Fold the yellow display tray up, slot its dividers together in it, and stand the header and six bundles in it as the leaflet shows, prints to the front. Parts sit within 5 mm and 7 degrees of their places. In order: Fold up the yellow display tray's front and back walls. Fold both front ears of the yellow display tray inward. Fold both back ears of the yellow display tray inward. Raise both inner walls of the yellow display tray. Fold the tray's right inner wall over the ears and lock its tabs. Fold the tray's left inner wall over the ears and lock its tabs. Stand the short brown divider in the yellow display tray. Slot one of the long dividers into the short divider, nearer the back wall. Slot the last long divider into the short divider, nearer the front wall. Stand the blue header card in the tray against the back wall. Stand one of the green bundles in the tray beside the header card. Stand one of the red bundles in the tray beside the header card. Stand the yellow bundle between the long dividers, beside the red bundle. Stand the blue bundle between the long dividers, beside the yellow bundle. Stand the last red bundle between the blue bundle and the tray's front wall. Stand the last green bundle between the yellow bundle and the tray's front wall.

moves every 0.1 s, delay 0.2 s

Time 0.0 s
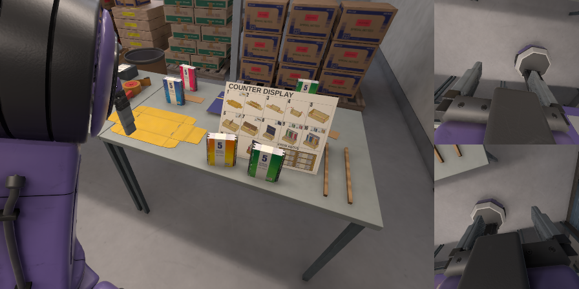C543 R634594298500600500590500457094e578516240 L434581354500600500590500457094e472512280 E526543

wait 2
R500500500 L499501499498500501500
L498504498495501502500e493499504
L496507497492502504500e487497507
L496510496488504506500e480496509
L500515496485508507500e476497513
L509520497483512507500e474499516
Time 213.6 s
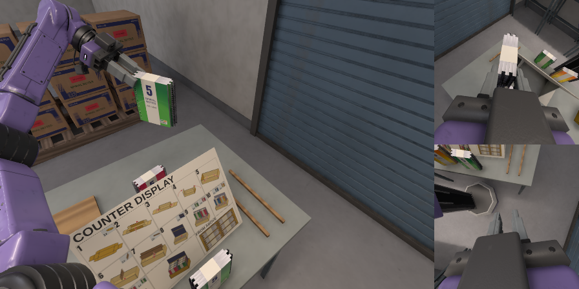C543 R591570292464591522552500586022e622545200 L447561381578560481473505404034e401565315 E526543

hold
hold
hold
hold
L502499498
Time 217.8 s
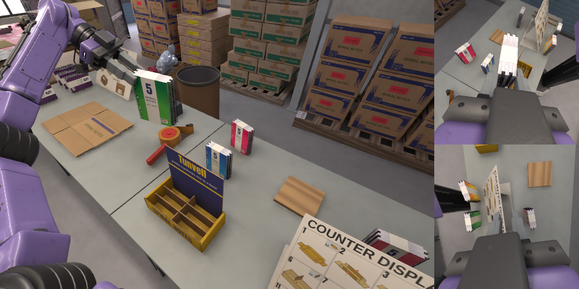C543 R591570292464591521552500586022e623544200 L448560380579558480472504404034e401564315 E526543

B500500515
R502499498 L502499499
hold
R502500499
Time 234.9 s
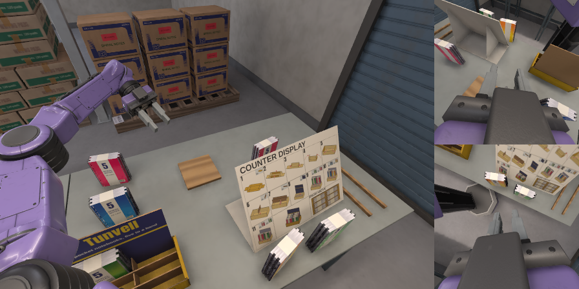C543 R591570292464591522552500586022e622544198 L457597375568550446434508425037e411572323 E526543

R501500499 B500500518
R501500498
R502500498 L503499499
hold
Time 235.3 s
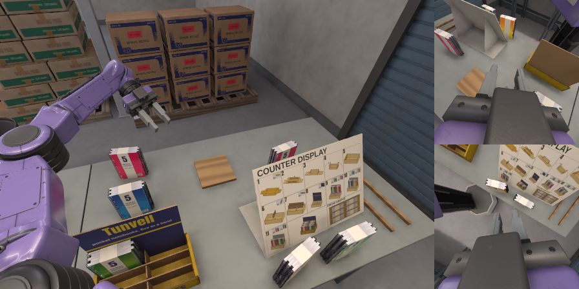C543 R591570292464591522552500586022e623544200 L458597375568550446434508425037e409572322 E526543

hold
hold
L499500501
hold
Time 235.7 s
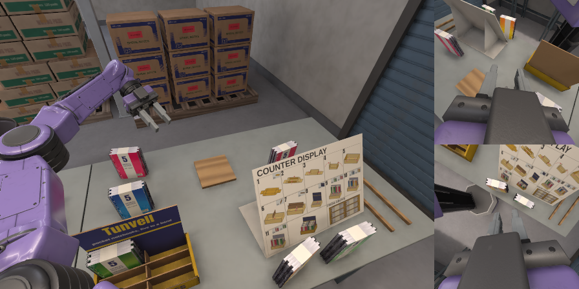C543 R591570292464591522552500586022e622545200 L458597375568550446434508425037e409572322 E526543

L500500500
hold
hold
hold
L495508502498500511523
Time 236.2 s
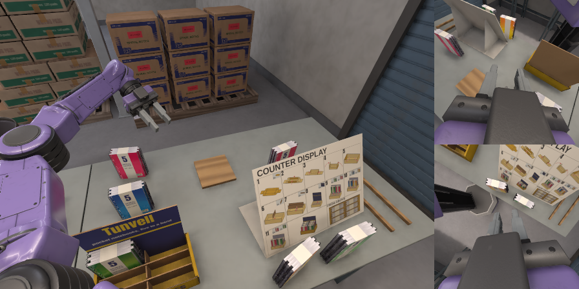C543 R591570292464591522552500586022e622545200 L458597375568550446434508425037e409572322 E526543

L490516505497500522500
L487523507497500532500
L485525509497499536500e528479511
L483525509498498538500e529477510
L481524510500497538500e528477507
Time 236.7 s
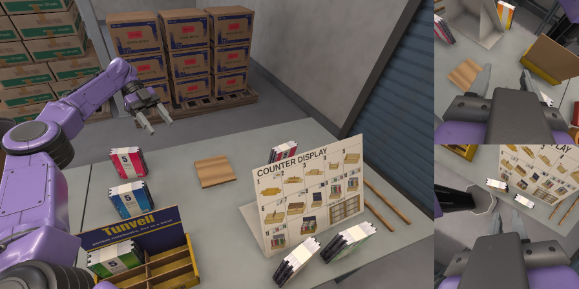C543 R591570292464591522552500586022e623545200 L456601377557560444434493425060e413570324 E526543

L480523510503496538500
L481524511504495538500
L481524511506494538500
L482523512508494538500
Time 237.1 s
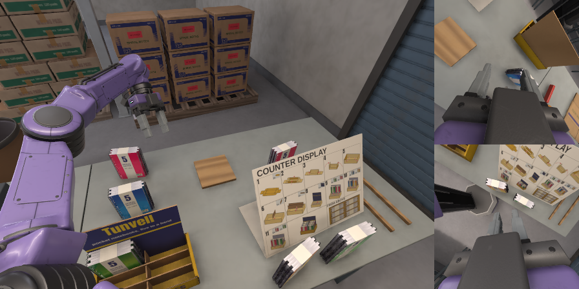C543 R591570292464591522552500586022e622545200 L450610379529578444445466424060e421564327 E526543

L482523512510494537500
L482522512512493536500
L482522512514493535500
L482521513516493534500
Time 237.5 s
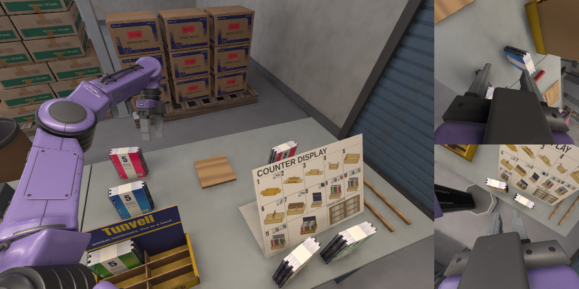C543 R591570291464591522552500586022e623545200 L444618383496587451469452418060e427562328 E526543

L482520513518494533500e508499503
L483520513519494532500e508501502
L483519513521494531500e508502502
L484519513522495530500e512502503
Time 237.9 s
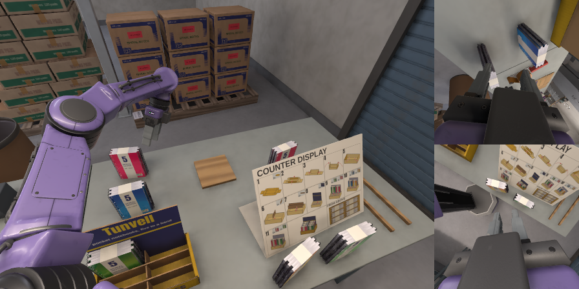C543 R591570292464591522552500586022e623545200 L438625387465586464495460409060e430561329 E526543

L484518513523496529500e513503503
L486516512522497526500e513503502
L490511508517499518500
hold
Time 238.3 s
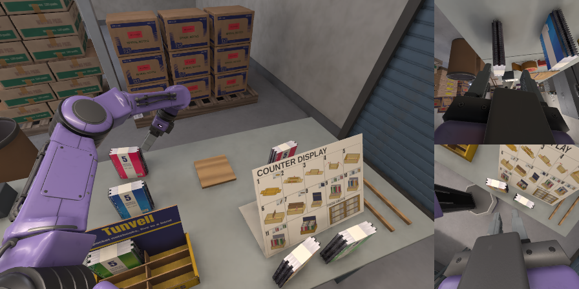C543 R591570292464591522552500586022e623545200 L432631392437575480511484402060e434562330 E526543

L498502501
hold
hold
hold
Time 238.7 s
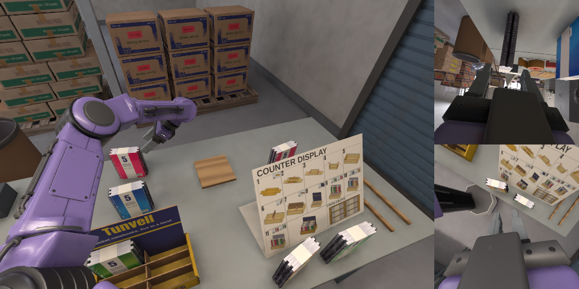C543 R591570292464591522552500586022e622545200 L429634394426567490514500401060e436562331 E526543

L493507499
L486513498500499500500
L479519497
L478519497499499499500
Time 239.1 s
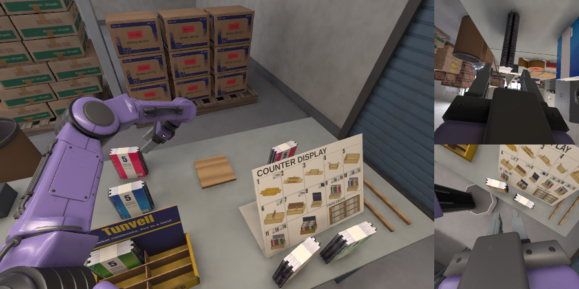C543 R591570292464591522552500586022e622545200 L428635394426567490514500401060e436562331 E526543

L481517497
L485514497
hold
L496504499
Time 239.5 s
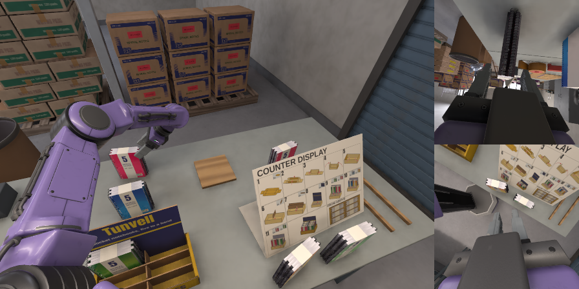C543 R591570291464591522552500586022e623545200 L422641392427567489515499401060e433565330 E526543

hold
hold
hold
E509504
E532516
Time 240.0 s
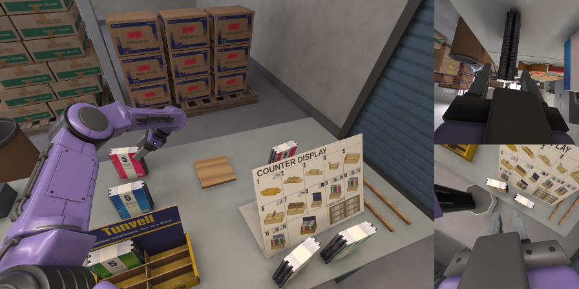C543 R591570292464591522552500586022e623545200 L420643392427567489515499401060e431566330 E526543

E563530
E586542
E590544
E571535
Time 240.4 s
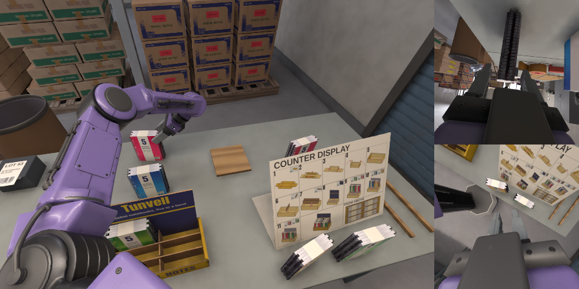C547 R599568278468591527564500577022e617543183 L445641403426567500500499400060e447564340 E535547

hold
hold
hold
hold
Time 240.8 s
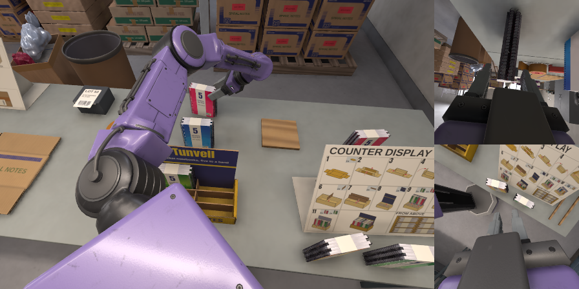C555 R609566250476591535583500556022e599540154 L496638413429567521472499404060e480562353 E551555

hold
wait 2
L500500500500500500460
L500500500500500500460
L500500500500500500460
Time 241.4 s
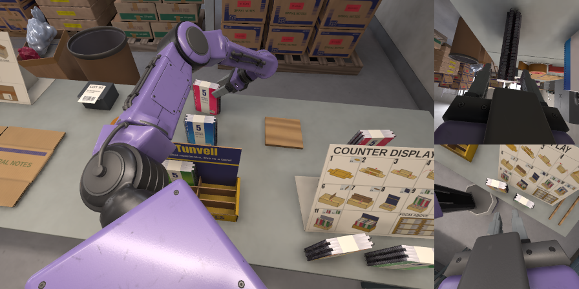C555 R609566249477591535584500555022e598540153 L498638413429567521470499404060e482562353 E552555

L500500500500500500490
L500500500500500500490
L500500500500500500490
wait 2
L500493500
L500482499
L504468495e492484499
L512456487
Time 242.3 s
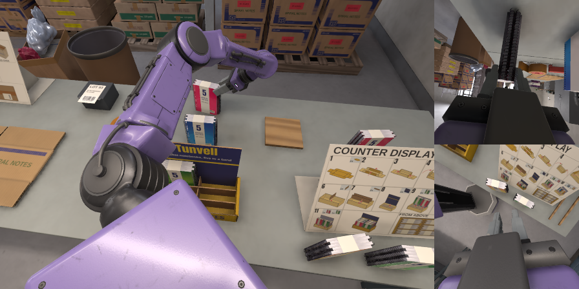C555 R609566249477591535584500555022e598540153 L499638413429567521470499404034e482561353 E552555

L520448478
L526444473
L529442470
L530442469e511466484
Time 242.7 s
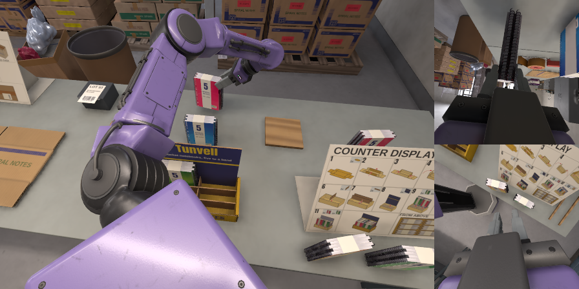C555 R609566249477591535584500555022e598540153 L502626410430568521470499404034e480554352 E552555

L531444466e513467482
L532447462e516468479
L533455456501499501500e520468475
L533465449502498501500e523469472
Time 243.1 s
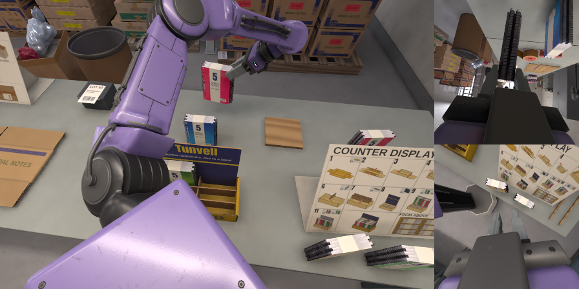C555 R609566249477591535584500555022e598540153 L511608400430568521471499404034e482543347 E552555

L534475442502497501500e525472470
L534482438502497500500
L533487437501497500500
L533489437501497500500
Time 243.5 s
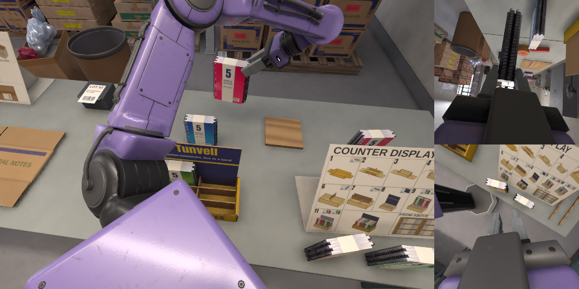C555 R609566249477591535584500555022e598540153 L522595385429567521472501404034e489533339 E552555

L533489436501496500500e529484464
L533489436502496500500
L533489435
L533490435502497500500
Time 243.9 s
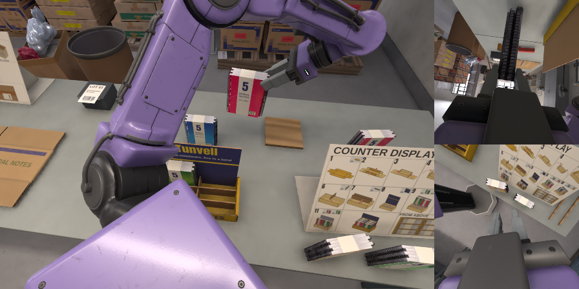C555 R609566249477591535584500555022e598540153 L533591364429568519475502403034e498525327 E552555

L531491434502497501500e528494456
L527494433502496501500
L522499431502496500500
L515504430502495500500
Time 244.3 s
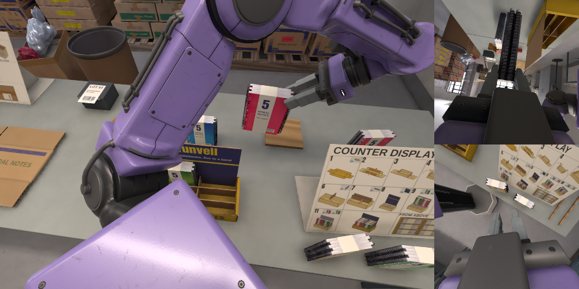C555 R609566249477591535584500555022e598540153 L544588343428568518479504402034e507522314 E552555

L507509429502494500500
L499514430503493500500e506496473
L485521442502494500500e497495492
L468528463e487492510
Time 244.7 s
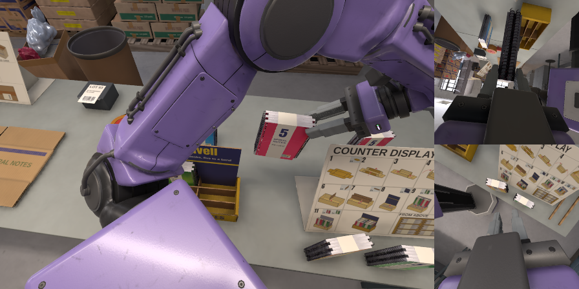C555 R609566249477591535584500555022e598540153 L550589321428567515484506401034e513520300 E552555

L453534485e480490520
L444537501500499501500e477491526
L441537509500499501500
L441537512
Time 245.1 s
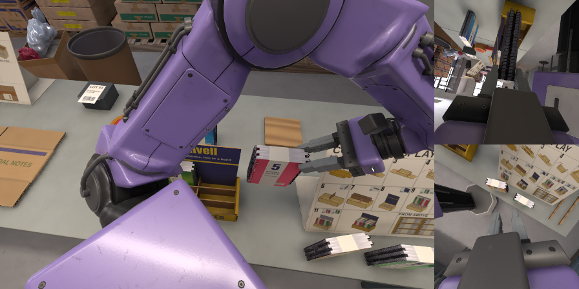C555 R609566249477591535584500555022e598540153 L542597306427567513489508401034e509518300 E552555

L443535513
L447532512
L458524509
L475514505
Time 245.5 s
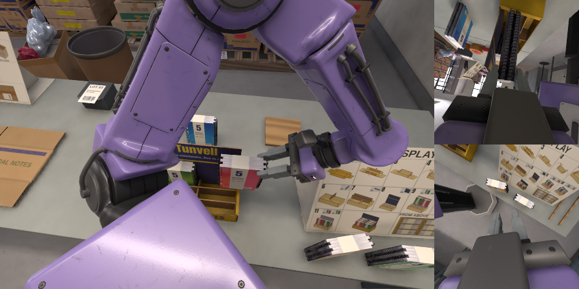C555 R609566249477591535584500555022e598540153 L523610309427567513490508401034e502516309 E552555

hold
hold
hold
hold
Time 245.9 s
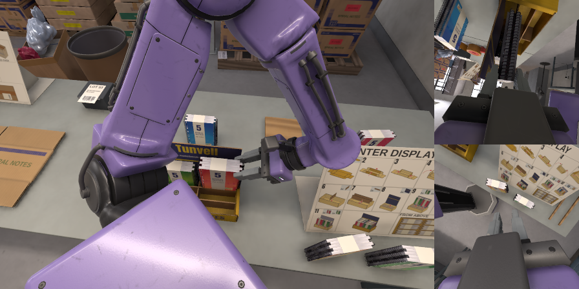C555 R609565249477591535584500555022e598540153 L512616311427567513490508401034e498516313 E552555

L497503503
L494506505501500501500e500504507
L492509506e501505508
L494509506
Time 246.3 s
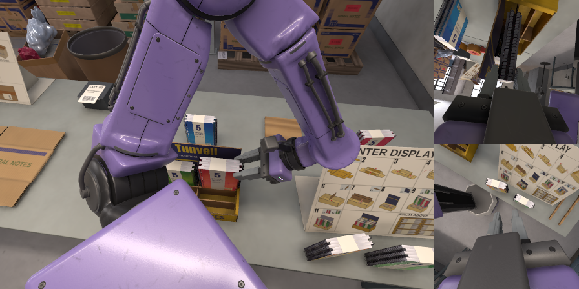C555 R609566249477591535584500555022e598540153 L512616312427567513490508401034e498516314 E552555

L496509505
L498509504
L501506504
L503503505
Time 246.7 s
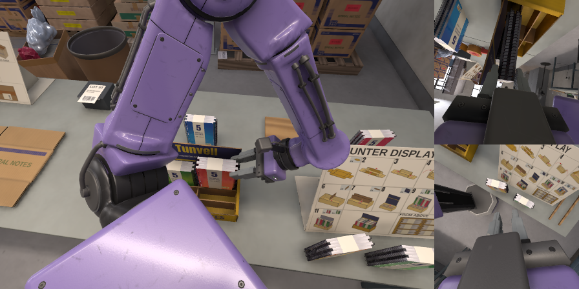C555 R609566249477591535584500555022e598540153 L510619313427567513490509401034e498517316 E552555

L504501506
L503500506500500499500
L500500504500500498500
L497500502500500496500
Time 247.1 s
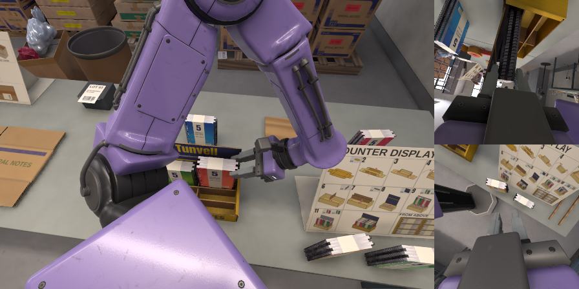C555 R609566249477591535584500555022e598540153 L511621315427567513490509401034e500519317 E552555

L495502501500500496500
L496504501
L498506501
L500509500500500501500
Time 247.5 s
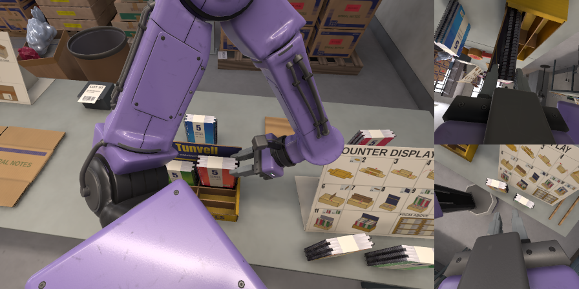C555 R609566249477591535584500555022e598540153 L510622316429570513490509401034e497518318 E552555

L502511500501500503500
L503513500501500504500
L504514500501500504500
L504516499500500504500
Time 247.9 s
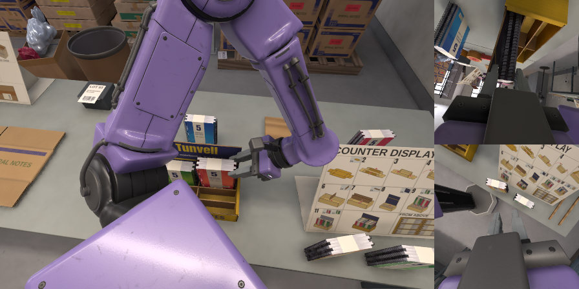C555 R609566249477591535584500555022e598540153 L510625316430570513491509401034e499519319 E552555

L502520500e517517506
L501524500
L500522500
L500518500
